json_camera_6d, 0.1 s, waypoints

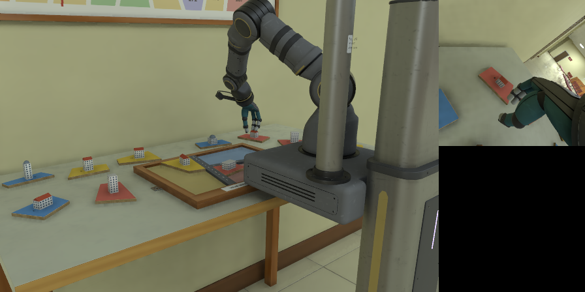R 112 -63 1414, 1 97 26, 65 -20 73, 30, tips 12 18 104, 17 61 105, 3 61 105. Base. Camera 378, 0 -96 -27
{"arm": {"position": [0.112, -0.063, 1.414], "rotation": [-0.760, -0.162, 0.630, 0.650, -0.204, 0.732], "gripper": 0.030, "thumb": [0.012, 0.018, 0.104], "index": [0.017, 0.061, 0.105], "middle": [0.003, 0.061, 0.105]}, "base": [0.000, 0.000, 0.000]}

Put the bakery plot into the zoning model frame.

{"arm": {"position": [0.122, -0.074, 1.455], "rotation": [-0.761, -0.170, 0.626, 0.648, -0.206, 0.733], "gripper": 0.029, "thumb": [0.013, 0.018, 0.104], "index": [0.017, 0.060, 0.105], "middle": [0.003, 0.060, 0.105]}, "base": [0.000, 0.000, 0.000]}
